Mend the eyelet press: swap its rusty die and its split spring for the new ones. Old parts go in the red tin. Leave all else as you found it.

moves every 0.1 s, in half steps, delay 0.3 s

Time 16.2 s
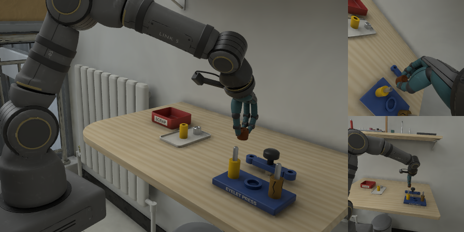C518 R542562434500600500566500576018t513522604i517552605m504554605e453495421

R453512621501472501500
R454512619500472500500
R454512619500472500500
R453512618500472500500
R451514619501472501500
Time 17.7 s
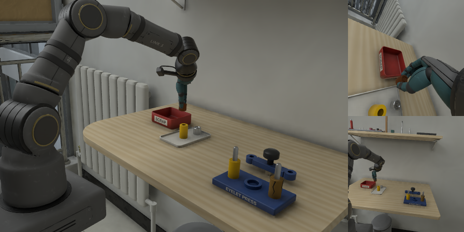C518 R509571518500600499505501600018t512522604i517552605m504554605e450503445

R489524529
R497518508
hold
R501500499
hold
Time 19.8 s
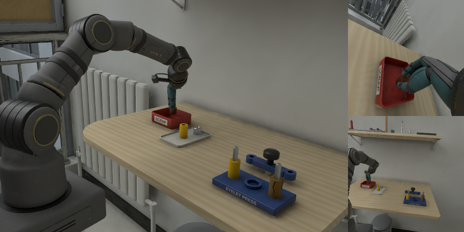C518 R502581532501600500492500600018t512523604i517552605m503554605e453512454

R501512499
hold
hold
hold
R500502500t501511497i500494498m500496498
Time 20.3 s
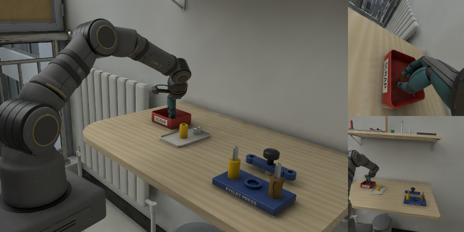C518 R502589532501600500492500600018t512523604i517552605m503554605e455514455

Rt500501500i500499500m500499500
Rt500499500i500501500m500501500
R501498499t500499500i500502500m500502500
R501488499t500499500i500502500m500502500
R501472499t500498500i500503500m500503500
R504454496t500492500i500509500m500508500
R509442489t500489500i500513500m500511500
R523448471500502500500t500492500
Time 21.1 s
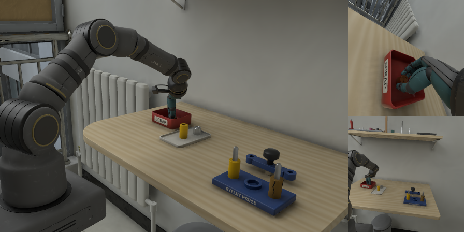C518 R502588532501600500492501600023t512520604i518555605m503557605e454514455

R536462454501504501500
R553476433501506501500e511484477
R565484420501508501500
R570492416500508500500
R567496419500506500500
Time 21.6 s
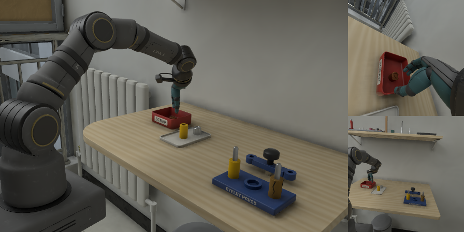C518 R507578526500600500494500600045t512510605i518568605m503568605e454510452

R552512435499504501500
R538528452499504501500
R523536474
R511532488
R504520496
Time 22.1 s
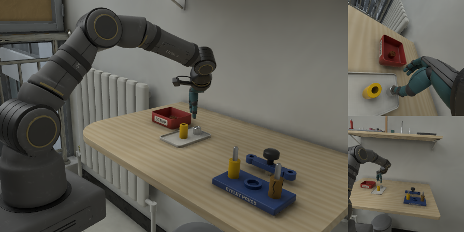C518 R521578509500600500499500600045t512510605i518568605m503568605e459508446

hold
hold
hold
hold
hold
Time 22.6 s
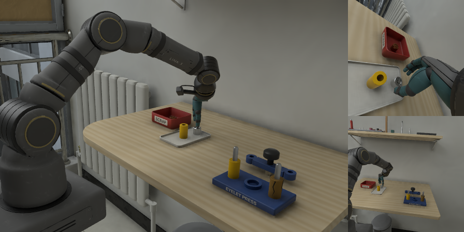C518 R523583507500600500500500600045t512510605i518568605m503568605e461510445

hold
R499500501
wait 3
R501510499t500504500i500497500m501497500
R501522499t500507500i500495500m501495500
R500530497i500495500m500495500
R501530499501500499500t500505500i500495500m500495500
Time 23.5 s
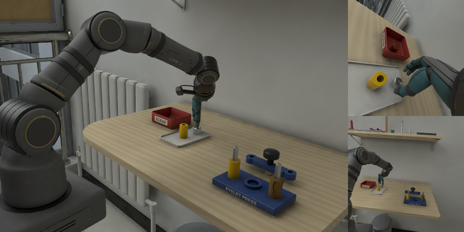C518 R523583507500600500500500600045t512510605i518568605m503568605e461510446

R501520499t500504500i500495500m500495500
Rt500504500i500495500m500495500
Rt500504500i500496500m500495500
Rt500504500i500495500m500495500
Rt500505500i500496500m500494500
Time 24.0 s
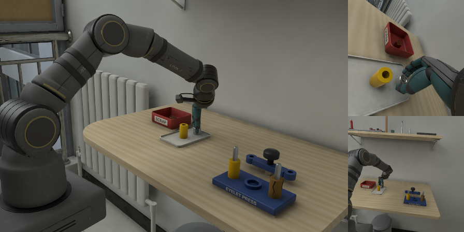C518 R523589507500600501500499600031t512517605i518561605m504561605e462512446

Rt500502500i500495500m500494500
Rt500500499i500495500m500500499
Rt501506498i500498499m500498498
Rt501516496i500494498m500496498
Rt502522494i500491497m500493498
Rt501516495i500492497m500494498
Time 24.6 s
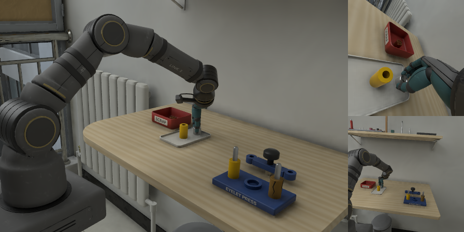C518 R523589507500600501500499600022t512520605i518554606m503554606e462511446

R500496500t501515496i499491497
R500484497m501493498
R503470492
R510454469500506500500
R517446444500514500500
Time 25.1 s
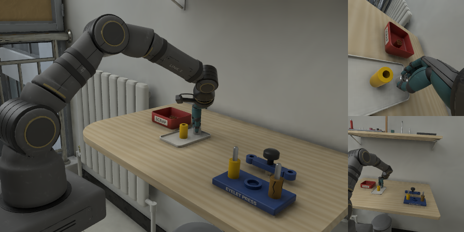C518 R523589507500600501500499600019t513523604i518554605m503555605e462511446

R526450412500524500500t501517495i500490497m500492497
R531458391500530500500t501519494i500489496
R536462379499534501500t502521493i499487496m500491497e478462458
R536464376499534501500m501491496e478468461
R536464376499534501500
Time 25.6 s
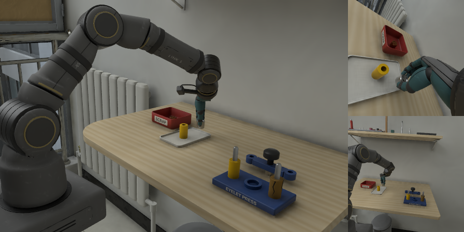C518 R525580498500600501507499600019t513523604i518554605m504555606e460506441

R536464376500534500500
R538464375500536500500
R538464377500536500500
R538464377499536501500
R538464377499534501500
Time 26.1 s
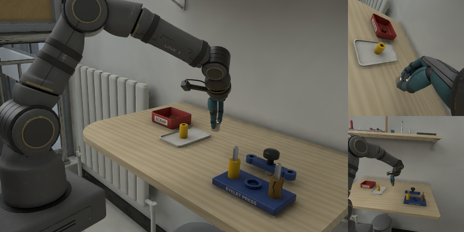C518 R534572470500600500534500594018t513523604i518553605m504554605e455498431

R538464377497534500500
R538466377499534499500
R536474384499534499500
R532490395500530500500
R523522420499520501500
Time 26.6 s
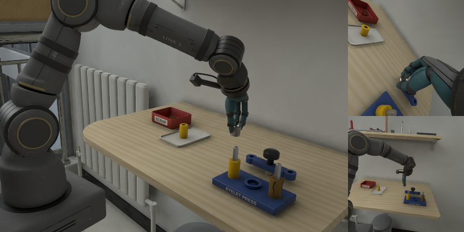C518 R542563441500600500559500581018t513523604i518553605m504554605e454495423

R516554446499510501500
R508580474e532520506
R503590489e532522509
R501580499e526518508
R500558500
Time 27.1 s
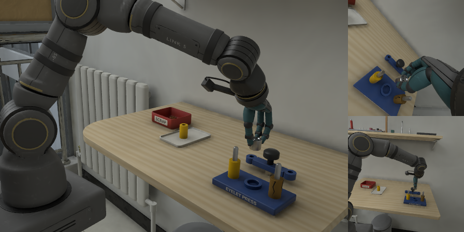C518 R548564419500600500574500568018t513523604i518553605m504554605e459497420

R500530500
hold
hold
hold
R500504503
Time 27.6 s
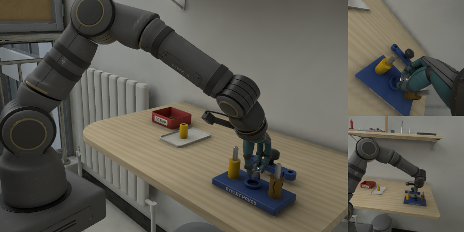C518 R549580418500600500574501567018t513523604i518553605m504554605e464501421

R498510504
R499516501
R499518501
R500518500
R500514500
R500508500
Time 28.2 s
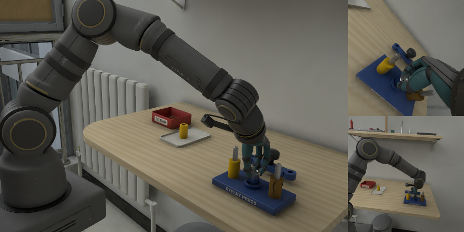C518 R549582418500600500574500567018t513523604i518553605m504554605e465501421

hold
hold
R500502500t500511497i500494498m500496499
R500504500t500499500i500499500m500499500
R501502501i500501500m500501500
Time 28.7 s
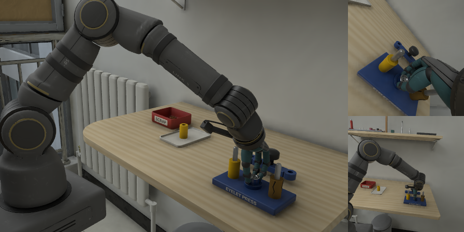C518 R549585418500600500574500567018t513523604i518553605m504554605e466502421

R501498501t500499500i500502500m500502500
R500488500t500499500i500502500m500502500
R500474500t500498500i500503500m500503500
R500450500t500492500i500509500m500508500
R501430501t500488500i500514500m500513500
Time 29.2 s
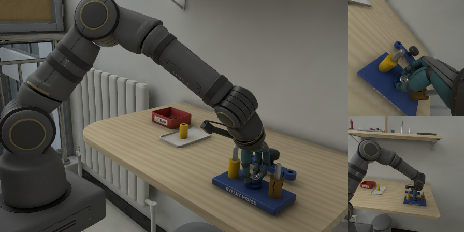C518 R549585418500600500574500567023t513520605i518555605m504556606e466502421

R504420496t500488500i500514500m500513500
R512422489
R526436472
R538454458501502499500
R542476454
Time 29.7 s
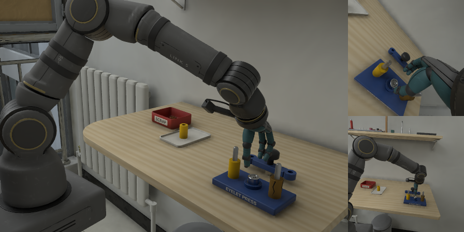C518 R549572418500600500574500567049t513508605i518570605m504570606e462499421

R538492458
R526506472
R515516484
R506514495
hold
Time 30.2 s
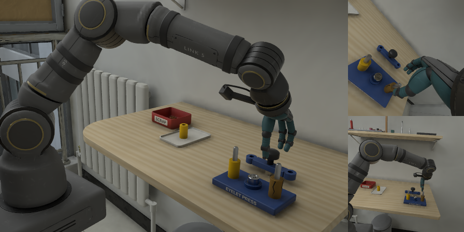C518 R557564409500600500574500567054t513506605i518572605m504572606e467502418

hold
hold
R500512503t500505500i500495500m500495500
R500530503
R500554503i500495500m500495500e515514508
R499570501500500503500t500504500i500495500m500495500
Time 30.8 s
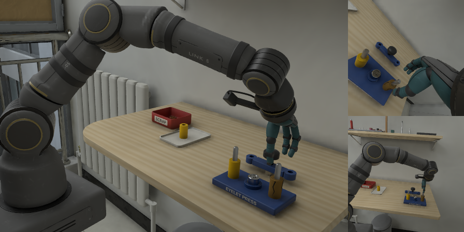C518 R558566407500600500574500567053t513506605i518572605m504572606e469504417

R499568501t500504500i500495500m500494500
R500550500500500500500t500504500i500495500m500494500
R500526500t500504500i500495500m500494500
Rt500504500i500495500m500494500
Rt500505500i500495500m500494500
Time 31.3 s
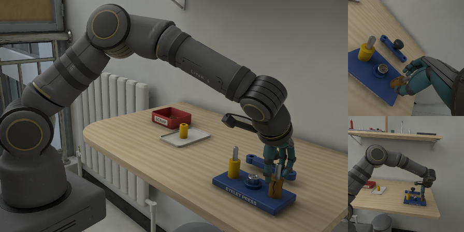C518 R558579408499600500574500567038t513513605i518564605m504563606e472507418

Rt500505500i500495500m500494500
Rt500505500i500495500m500494500
Rt500505500i500495500m500499500
Rt500501500i500494500m500500499
Rt500502500i500499500m500497499
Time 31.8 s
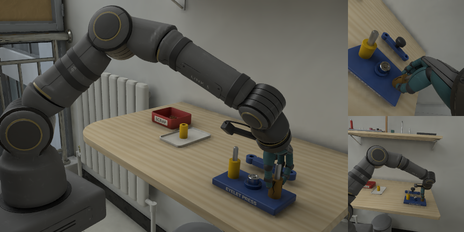C518 R558581408500600500574500567024t513519605i518556605m504555606e473508418

Rt500510497i500495498m500493498
Rt501517495i499491496m500491497
Rt501517495i499490496
R500500500i499491497
hold
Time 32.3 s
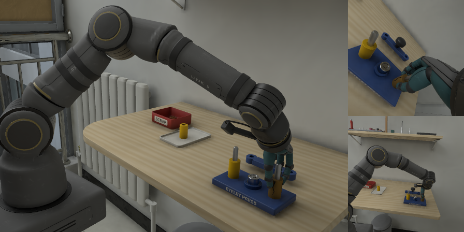C518 R558581408500600500574500567020t513521605i518553605m503554606e473508418

R500498500
R500484500
R500466500
R500434500
R500406500
R500384500
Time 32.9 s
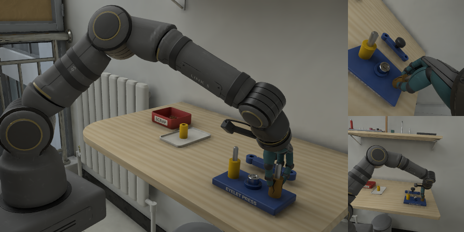C518 R558581408500600500574500567018t514522604i518552605m503554606e473507418

R500378503t500518495i500490497m501491497
R497394511t500520494i499489496m501490496
R490422525500498500500t500522493i499488496m501489496
R477458553500492500500
R465488580500486500500
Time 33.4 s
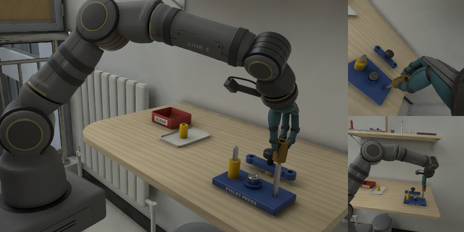C518 R558557408500600500574500567018t513522604i518552605m503554606e468503417

R455508605501480501500t501515496i500493498m501491497e453476529
R450516615501478501500t501517495i500492497
R447520620500478500500t501519494i499490497m500490496
R448520622500478500500t501521493i499489496m500489495
R447520623500478500500t502522492
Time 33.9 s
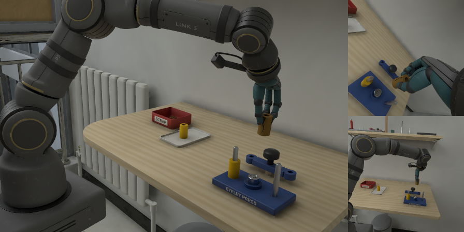C518 R551551424500600500568500573018t513522605i518551605m504554606e460498420

R448518622500478500500i499488495
R445518622500478500500t501515495i499493497m501491496
R445518622501478501500t500515496
R447520620500478503500m501492497
R447518620501478501500
